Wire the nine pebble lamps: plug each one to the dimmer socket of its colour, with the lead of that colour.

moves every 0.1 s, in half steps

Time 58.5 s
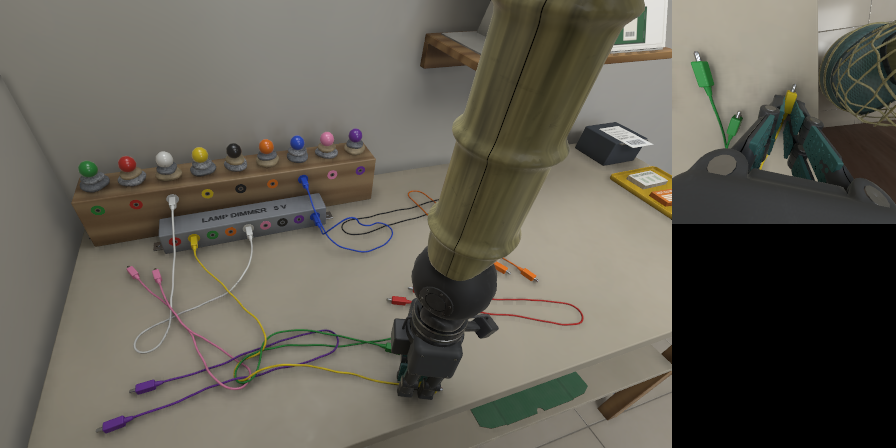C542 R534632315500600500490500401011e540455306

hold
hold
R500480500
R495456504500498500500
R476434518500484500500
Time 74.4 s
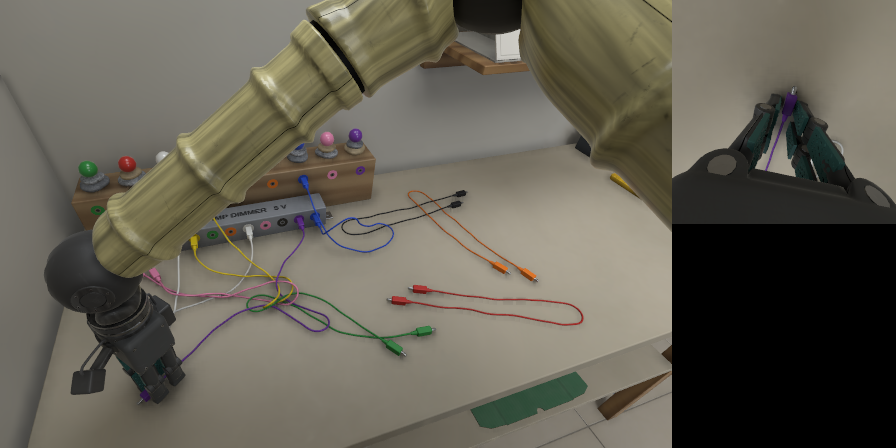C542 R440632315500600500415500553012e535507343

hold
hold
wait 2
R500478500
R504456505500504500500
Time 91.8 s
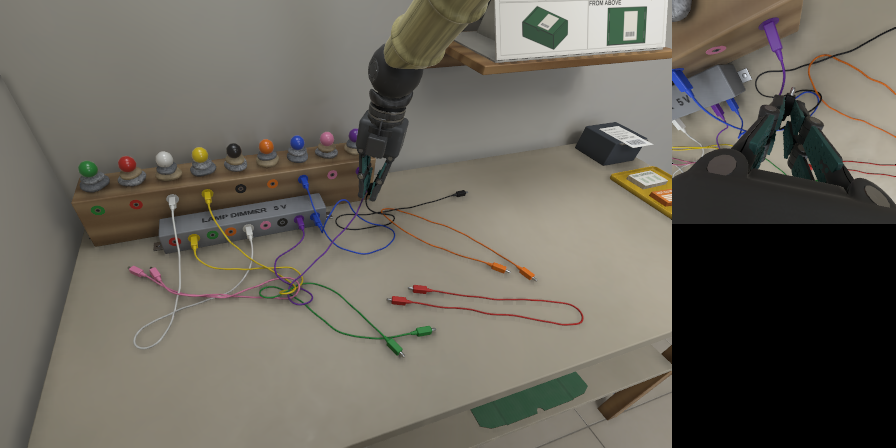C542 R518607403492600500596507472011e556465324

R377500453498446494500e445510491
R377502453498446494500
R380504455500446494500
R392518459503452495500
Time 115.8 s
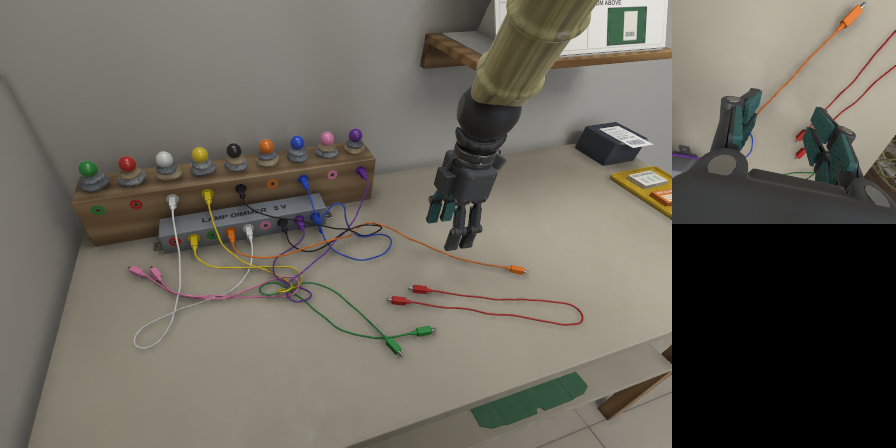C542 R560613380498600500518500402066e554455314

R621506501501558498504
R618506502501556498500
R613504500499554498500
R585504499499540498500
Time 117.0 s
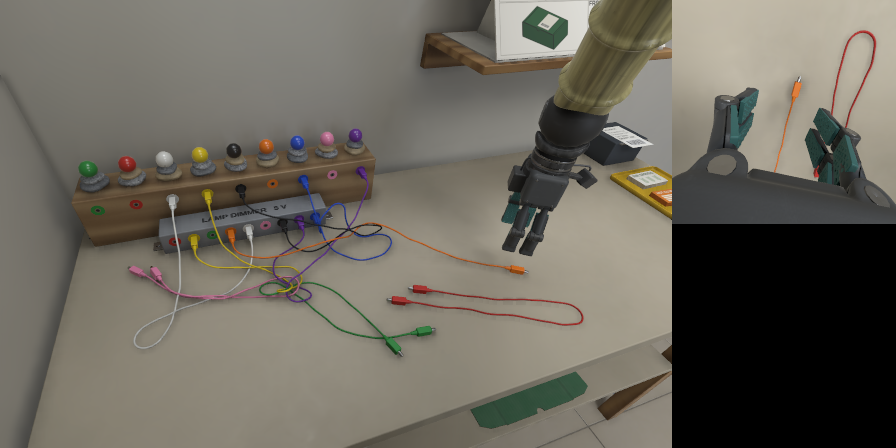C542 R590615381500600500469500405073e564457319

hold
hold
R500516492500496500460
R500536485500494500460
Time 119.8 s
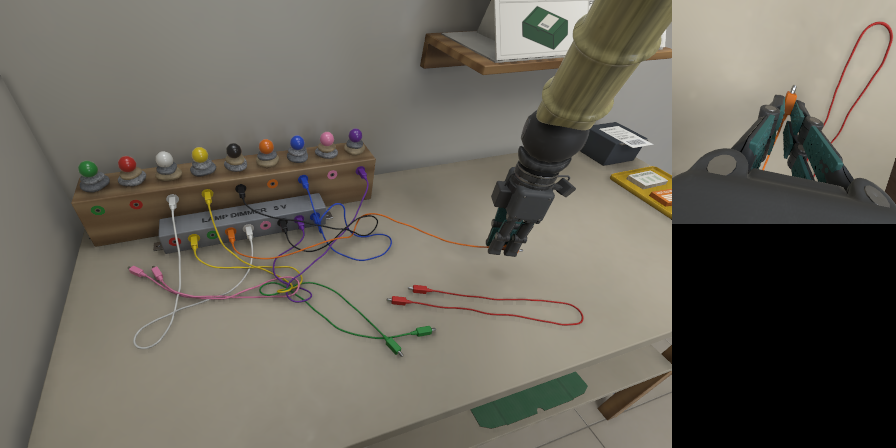C542 R581618378500600501492500400011e565458320

R383472520500438500500e462486478
R375484523498434501500e461498487
R375486521498434501500e464502492
R374484519501432502500
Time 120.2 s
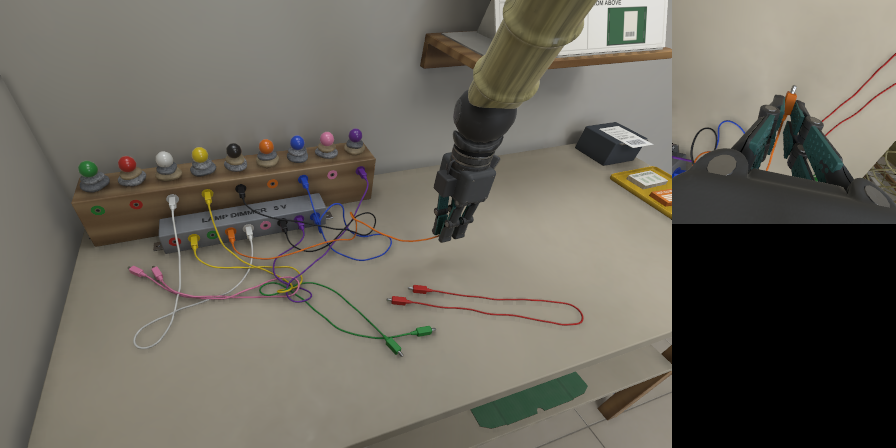C542 R555614382500600499540499408011e556457316

R375484521501432502500
R375486521501434502500
R375486521501434502500
R375486521499432502500
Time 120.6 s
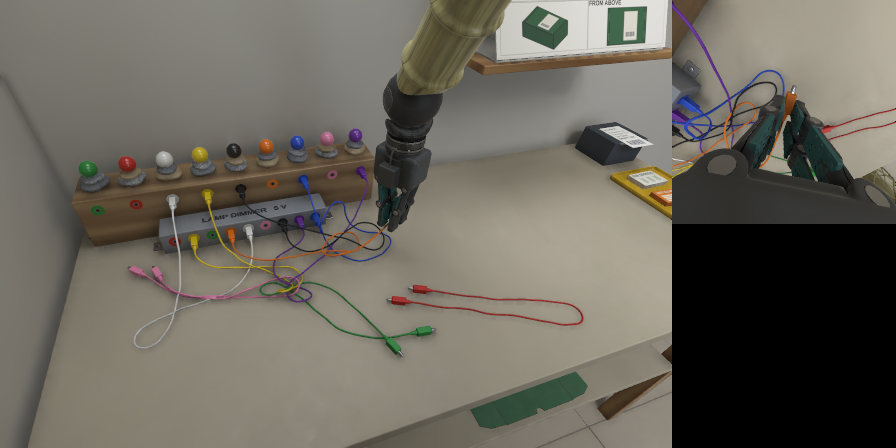C542 R527611387500600500579500439011e549459315

R375484521501432502500
R375484523501434502500
R373486521500434500500
R375486521500434500500
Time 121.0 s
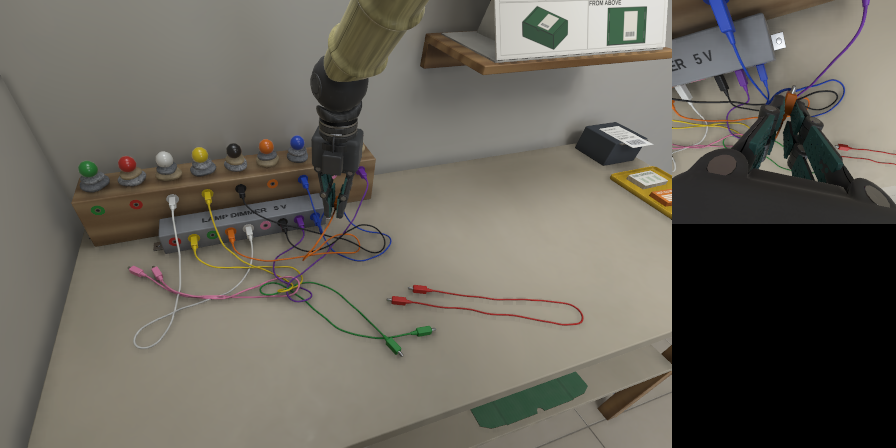C542 R500608391501600500599499485011e542464318

R377488520499434502500
R382492525499438502500
R396502529501446502500e479552534
R430518531501466502500e484550532
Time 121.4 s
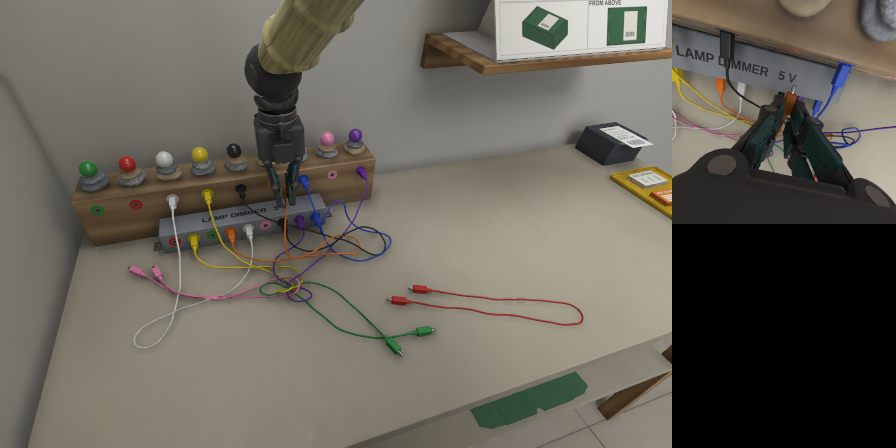C542 R476607397501600499596499528011e535473324

R467528529501486502500
R491520517
hold
hold
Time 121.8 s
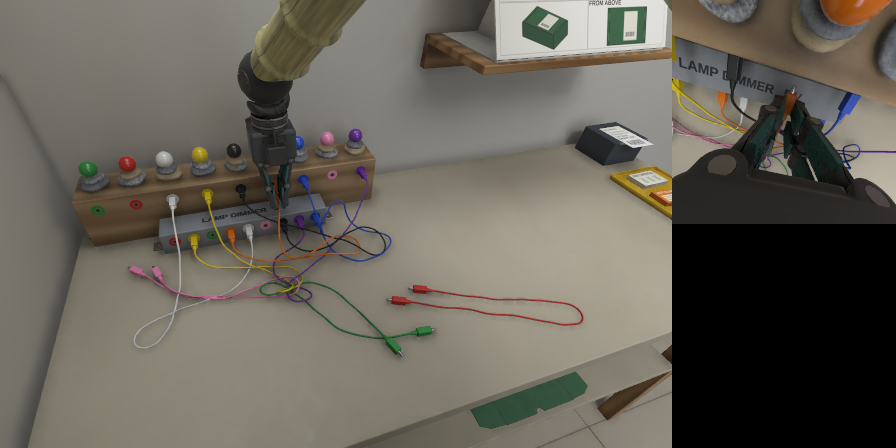C542 R474611400500600500595500531011e534479327

hold
hold
R500502508
R499500517
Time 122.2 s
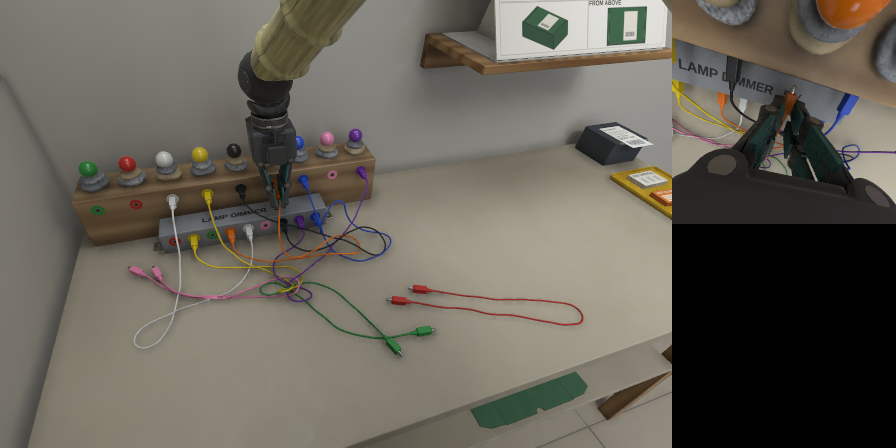C542 R474611401500600499595500531011e533480327

R495498518
R493498517
R493500517
R493500519502500501500
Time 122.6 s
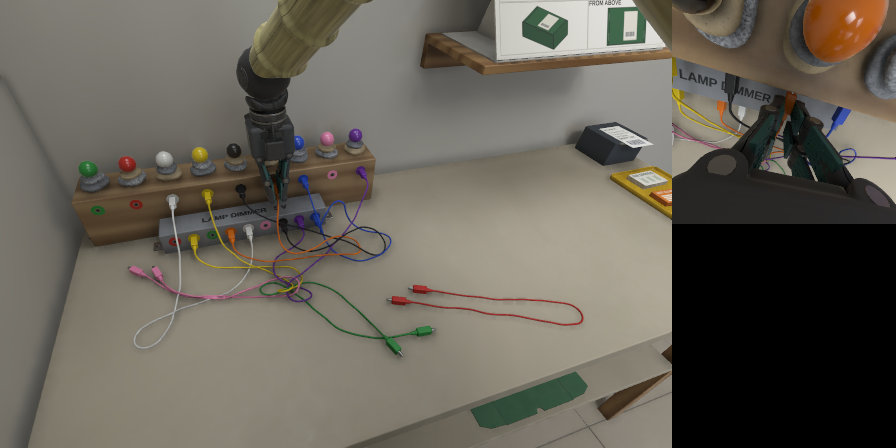C542 R473610405501600499595500531011e533483329

R496500520
R494500521
hold
hold
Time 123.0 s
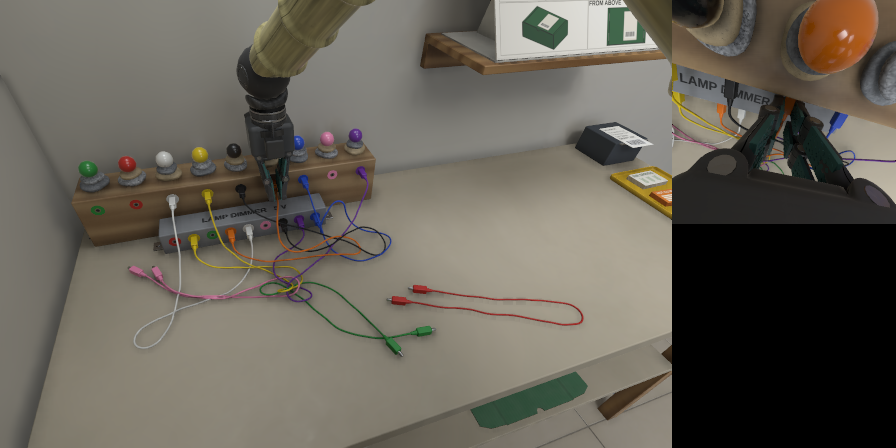C542 R473611406500600499595500531011e533484330

R498500507
R501500502502500501517
R500500500
hold
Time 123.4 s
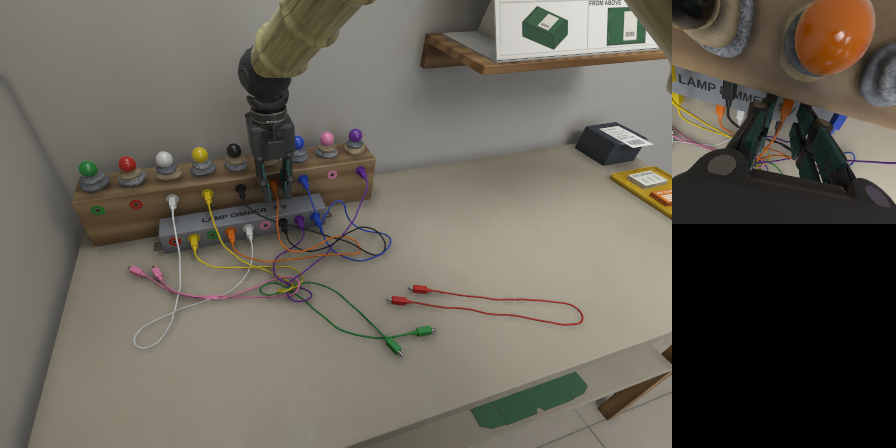C542 R473611406500600499595500531028e533483330

hold
R501494496
R502480493
R498464486500500500504
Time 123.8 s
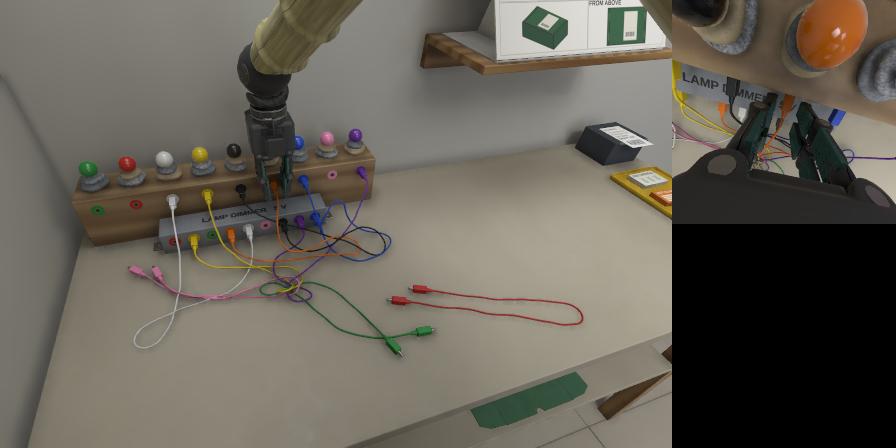C542 R473608405500600500595500531028e533482329

R478460454500498500500
R455470426500492500514
R429492415499484498500
R409510421499478498510
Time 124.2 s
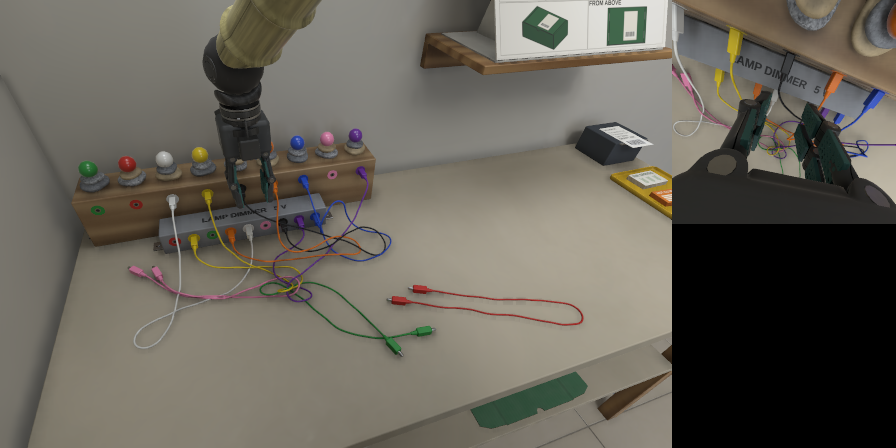C542 R461604390500600500592500539046e529475321

R402522425500476500500
R400522425500476500511
R402518423498476501500e446520479
R400520424498476501509e448524480
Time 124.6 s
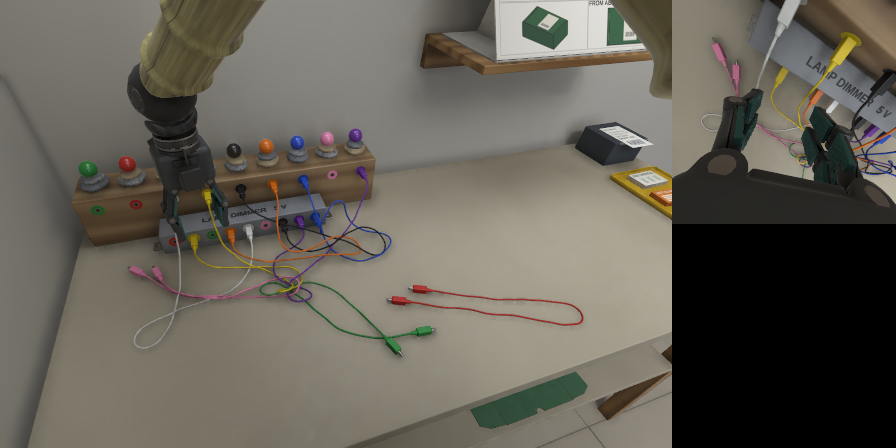C542 R440608374501600500584500555067e516478315

R403520429501478502500e445526477
R411524433500480500500
R432518447500484500500
R456516465499488502500
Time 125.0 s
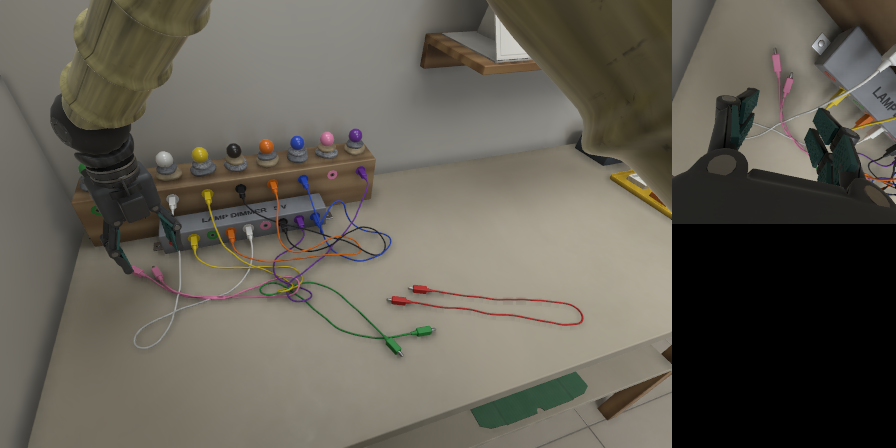C542 R423613361501600500575499566072e505484310

R481508485
hold
R499500498500500500500
hold
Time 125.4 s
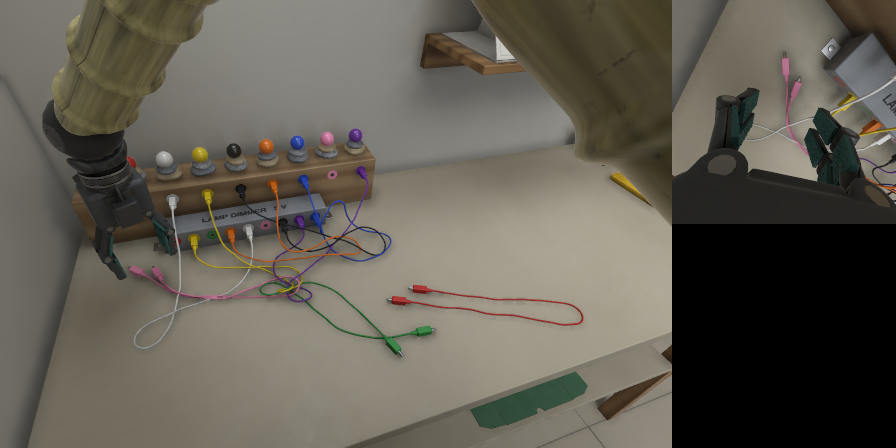C542 R421614360500600500574500567072e504485309

R501502502500500500460
R505508511500502500460
R509520516500506500460
R508536514500506500480
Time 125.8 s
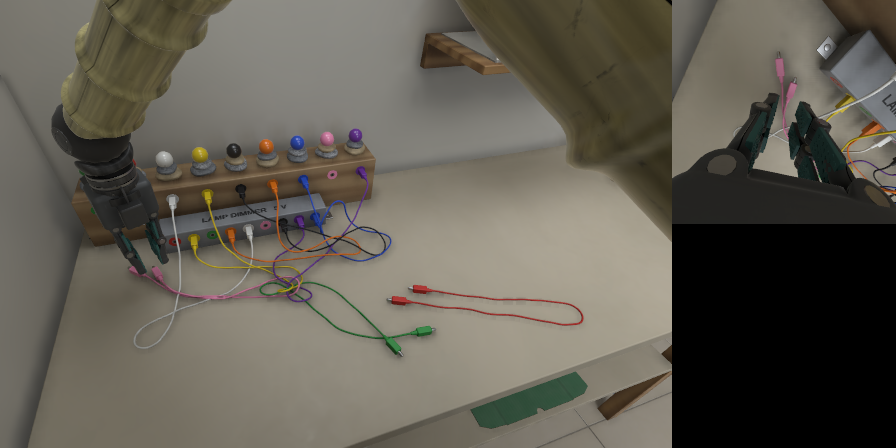C542 R423617362500600499576500565024e503487310

R505548511
R504550505
R502548501
R500540500
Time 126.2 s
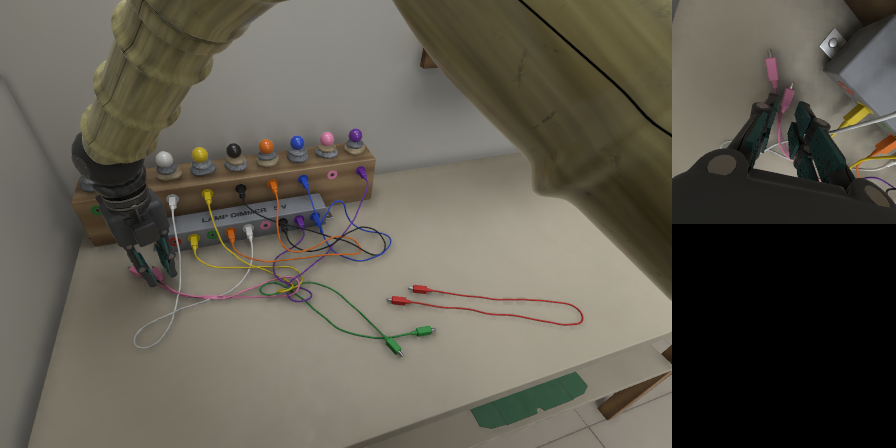C542 R423627364500600499576500565024e501493313

R499534498
R499518498
hold
hold
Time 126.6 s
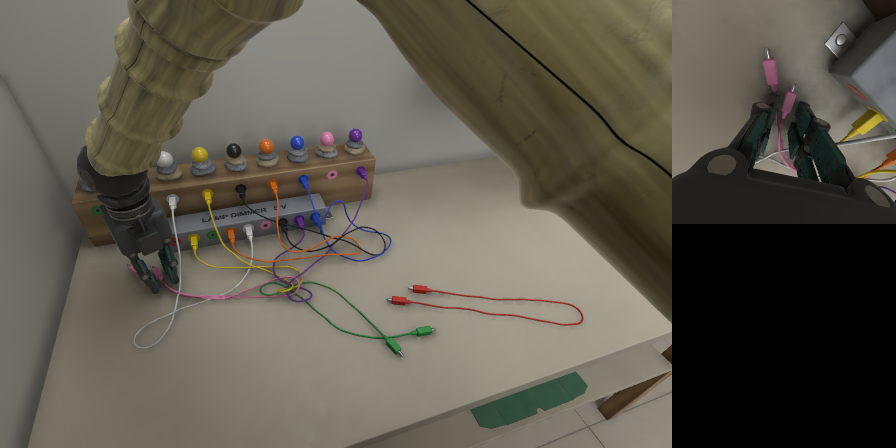C542 R423631363500600500576500565024e500496314

R500500500500500500476
hold
R500500500
hold
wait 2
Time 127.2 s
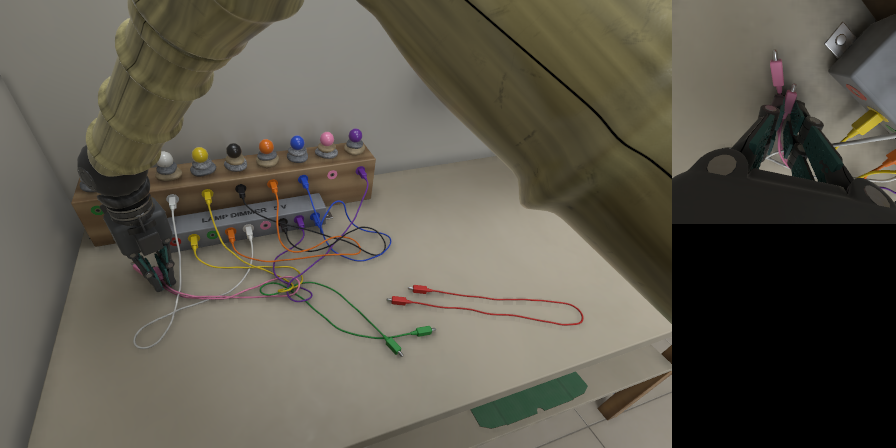C542 R423631363500600500576500565011e500496314

R500480500
R500454500
R500424500
R509410502500502500500
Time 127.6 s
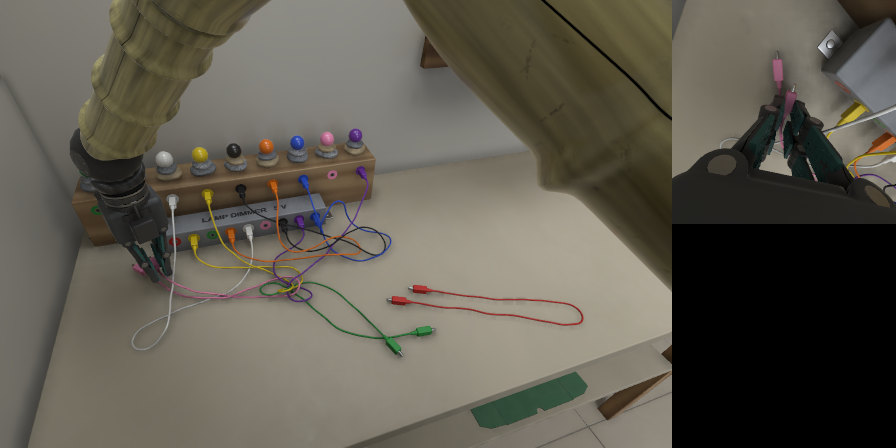C542 R423622364500600500576500565011e502490312

R543426510500510500500
R583452519500518500500e558440506
R610476526500524500500e567446513
R622490530499526498500
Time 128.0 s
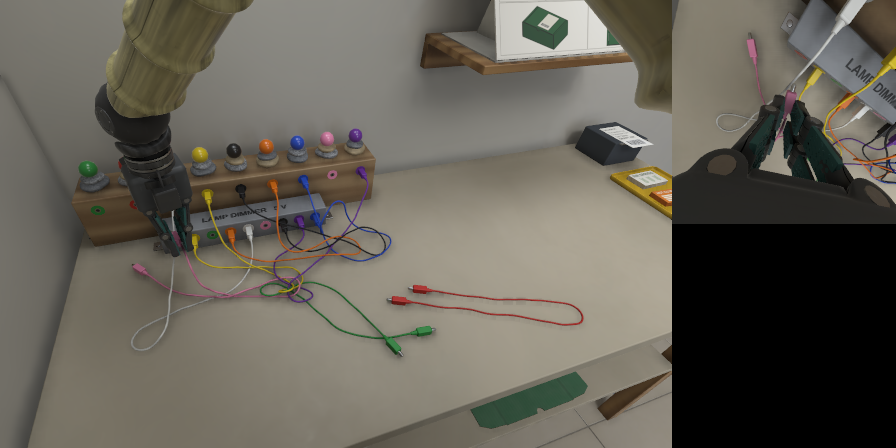C542 R439610367499600500583501555011e514477312

R624498530499528498500
R624500530499528498500
R622510530499526498500
R609526530499522498500
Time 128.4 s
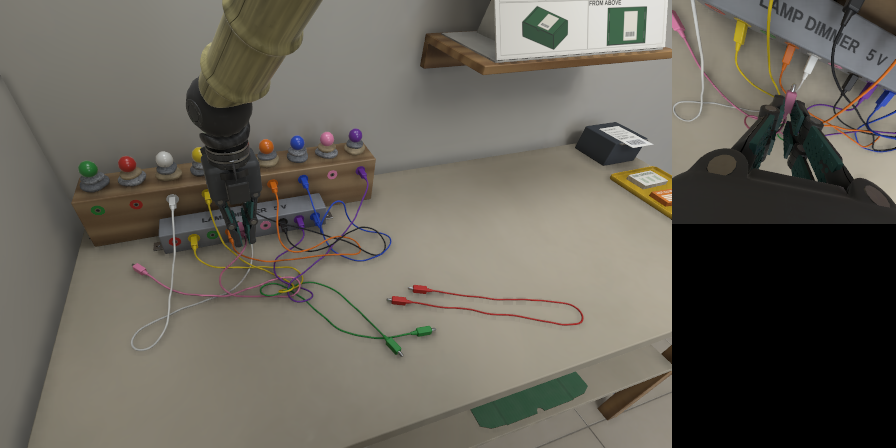C542 R465611374499600500593501537011e527470315

R563562529499514498500
R519584530
R491564534
R486524538
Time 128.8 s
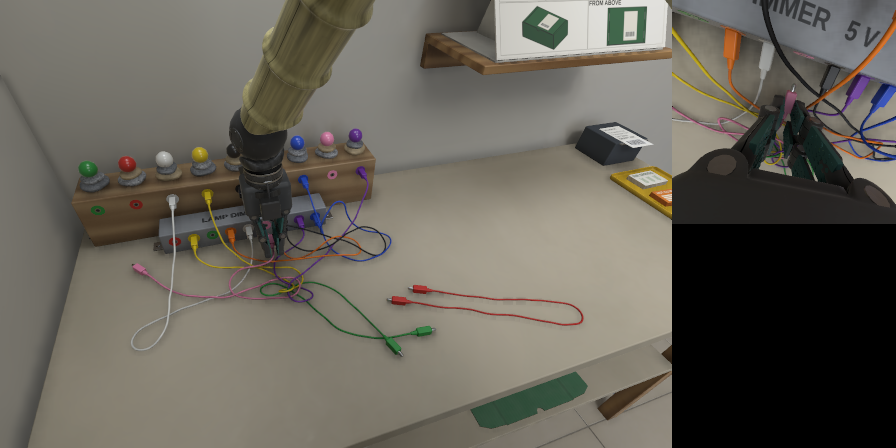C542 R472625381501600499595500531011e527478322

R492498523
R498496507
hold
hold
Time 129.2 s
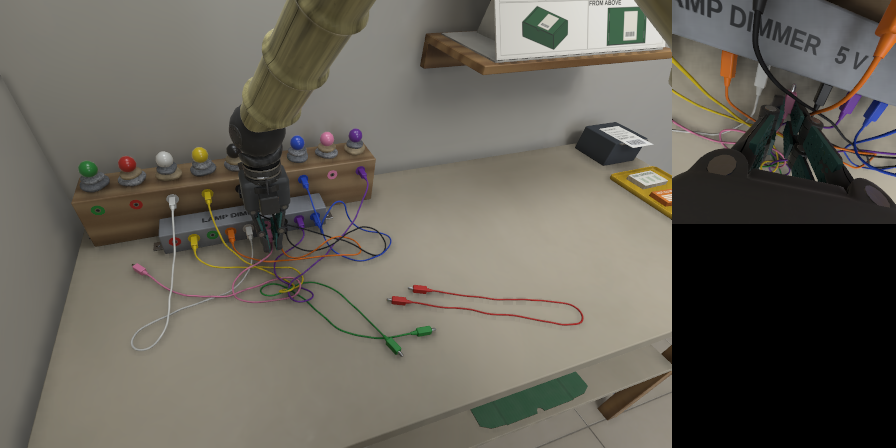C542 R472625384500600499595500531011e526480324

R499500498500502500500
R499498498
R499498502
R497498509
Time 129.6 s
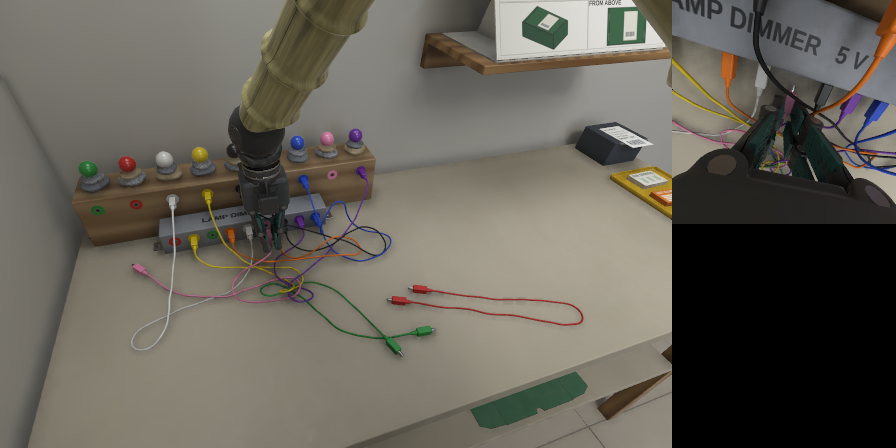C542 R471625384500600500595500531011e526480323

R494500514
R494500516
R494500516
R493498519502500501500
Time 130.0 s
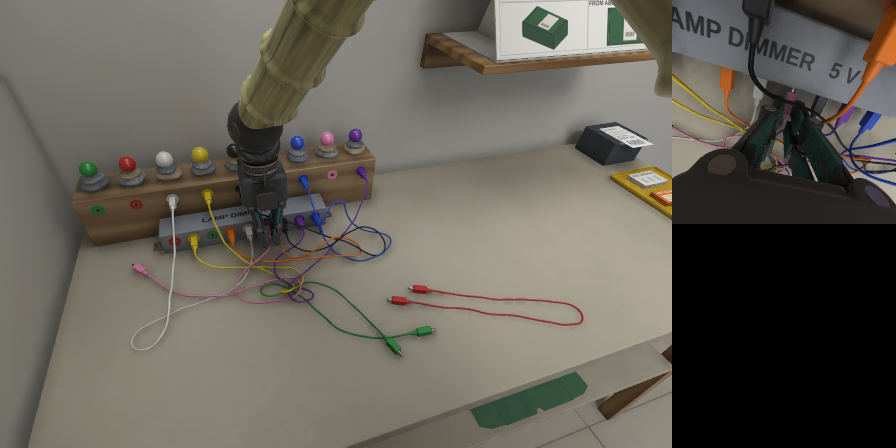C542 R470625387500600499595500531011e526482325

R493500519504500501500
R493500519
hold
R496500514
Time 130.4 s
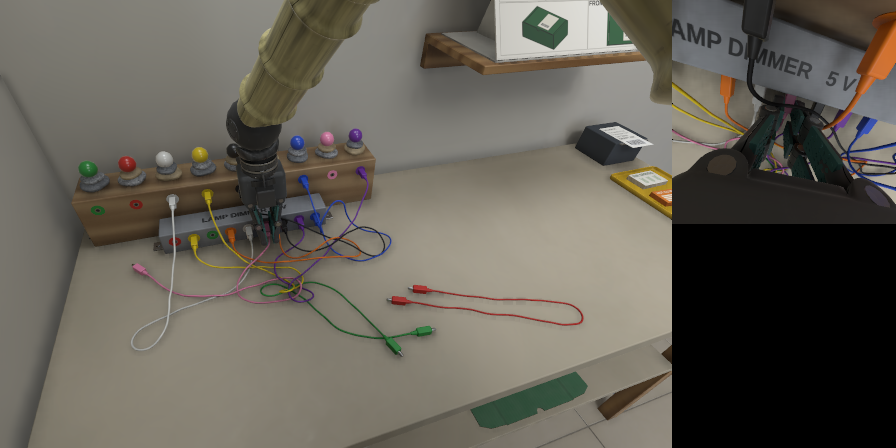C542 R470625389500600499595500531011e526483325

hold
hold
R498500507
R500500500502500501511
hold
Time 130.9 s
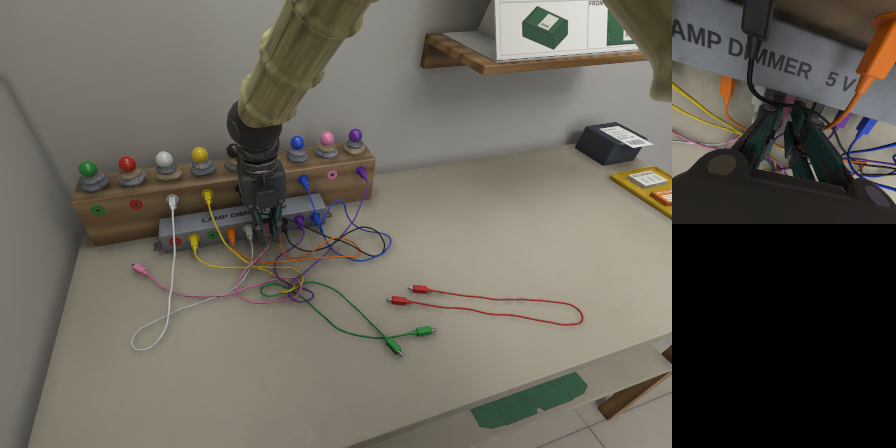C542 R470625389500600500595500531020e526483325

hold
hold
R499494498
R501478498
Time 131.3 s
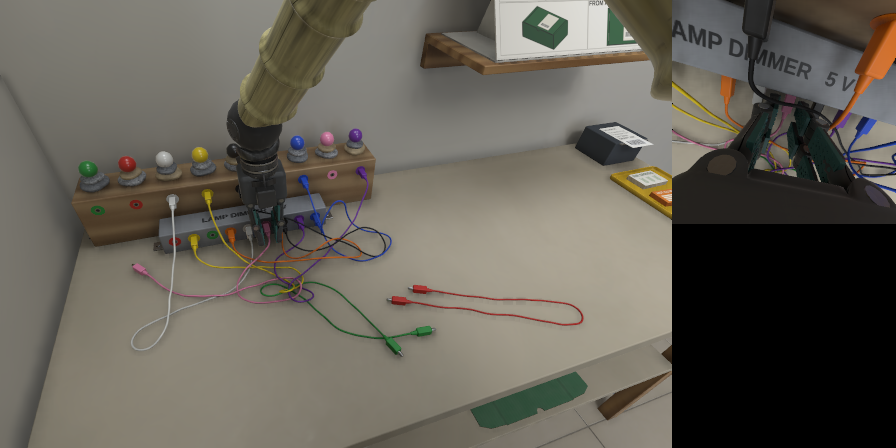C542 R470624389500600500595500531022e526482325

R501456496
R495428491500498500503e522460483
R482416482498492499515
R443438471498476499500
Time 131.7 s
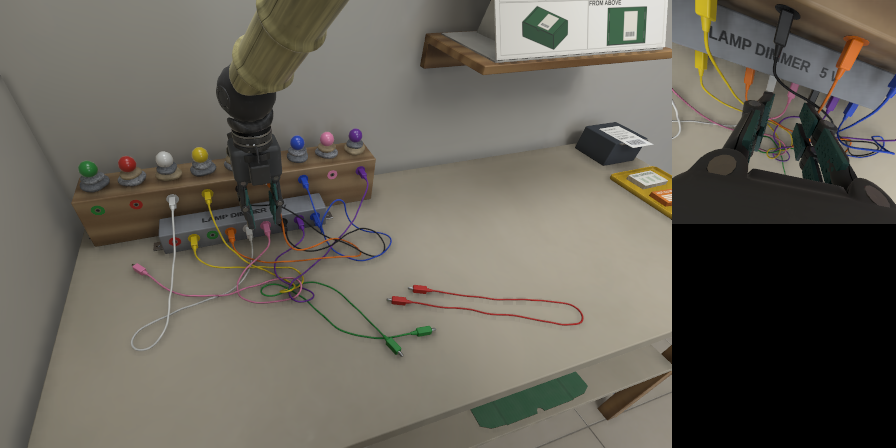C542 R467609386500600500594500535037e530475321

R404474458500462500513
R383500450500456500500
R378504449500454500513
R380504448500454500500
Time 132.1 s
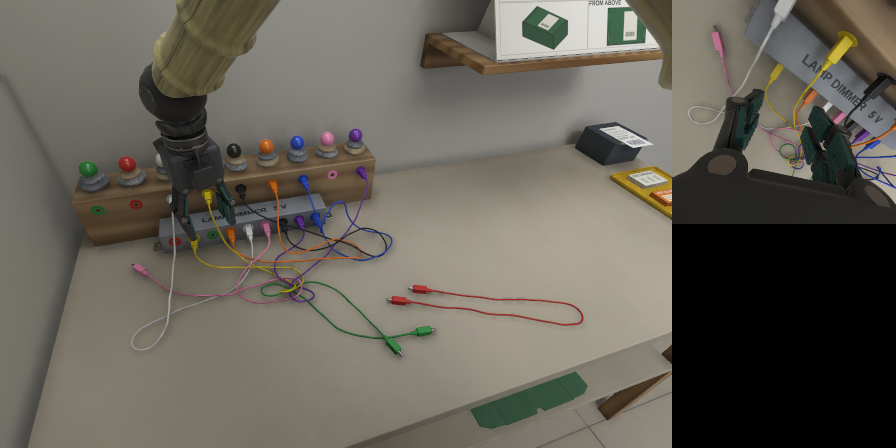C542 R443608376500600500577500563061e520478317

R382504448500454500511
R385508449498454501500
R392508453499458502500
R418510464501468502500
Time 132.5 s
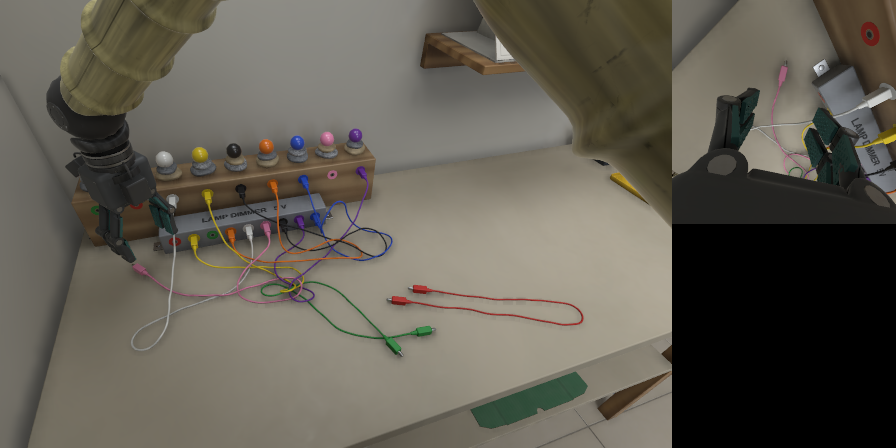C542 R419610366501600500553500585071e507487314

R447510476501478502500
R474506489
R493502498
hold
